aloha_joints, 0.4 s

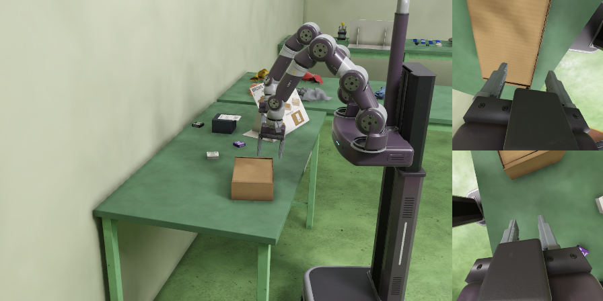R joints 20 26 18 109 39 38 -132, 414 -223 161, 7 38 -92, 98 -19 0, 40. L joints -19 29 7 115 -3 24 -72, 423 70 162, 10 -1 -100, -99 8 -10, 76. Torso joints 733. Base. Camera 549 1998 965, 2 -92 -38, -100 -3 0
[-0.335, 0.504, 0.124, 2.000, -0.060, 0.421, -1.261, 0.81, 0.342, 0.448, 0.309, 1.906, 0.675, 0.659, -2.300, 0.42, 0.733, 0.000, 0.000, 0.000]

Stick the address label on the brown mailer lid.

[-0.337, 0.505, 0.124, 1.999, -0.062, 0.421, -1.256, 0.81, 0.344, 0.448, 0.310, 1.907, 0.677, 0.658, -2.304, 0.42, 0.733, 0.020, -0.024, -0.161]
